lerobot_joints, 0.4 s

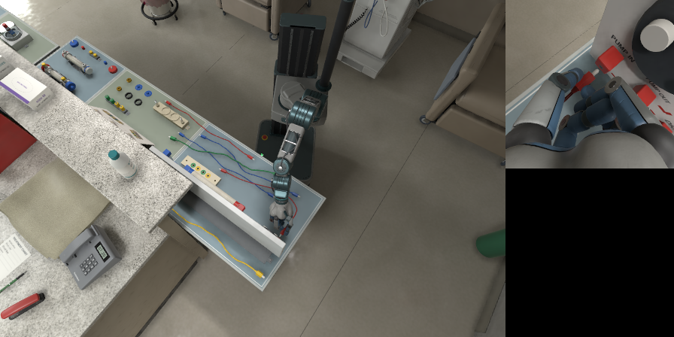R joints -36 52 43 92 -15 11 103, 765 17 874, 59 9 -80, -28 -91 -31, 3, tips 0 -27 166, -16 0 124, 0 -5 144, 23 0 95. Torso joints 580. Base. Camera 1086 -28 2247, -40 -9 -91, -15 99 -3
{"j1.pos": -35.9, "j2.pos": 52.4, "j3.pos": 42.6, "j4.pos": 92.5, "j5.pos": -15.0, "j6.pos": 10.9, "j7.pos": 103.1, "grip.pos": 2, "thumb_x.pos": 0.0, "thumb_y.pos": -27.2, "thumb_z.pos": 166.3, "index_x.pos": -16.5, "index_y.pos": 0.0, "index_z.pos": 124.4, "middle_x.pos": 0.0, "middle_y.pos": -4.8, "middle_z.pos": 143.8, "ring_x.pos": 22.6, "ring_y.pos": 0.0, "ring_z.pos": 95.5, "t1.pos": 580.5, "forward.pos": 0.0, "left.pos": 0.0, "turn_left.pos": 0.0}

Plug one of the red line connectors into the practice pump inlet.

{"j1.pos": -34.7, "j2.pos": 51.2, "j3.pos": 43.8, "j4.pos": 90.3, "j5.pos": -15.1, "j6.pos": 11.8, "j7.pos": 103.3, "grip.pos": 0, "thumb_x.pos": 0.0, "thumb_y.pos": -13.1, "thumb_z.pos": 162.2, "index_x.pos": -20.2, "index_y.pos": 0.0, "index_z.pos": 120.5, "middle_x.pos": 0.0, "middle_y.pos": -19.1, "middle_z.pos": 130.8, "ring_x.pos": 23.4, "ring_y.pos": 0.0, "ring_z.pos": 98.9, "t1.pos": 580.5, "forward.pos": 0.1, "left.pos": 0.0, "turn_left.pos": 0.0}
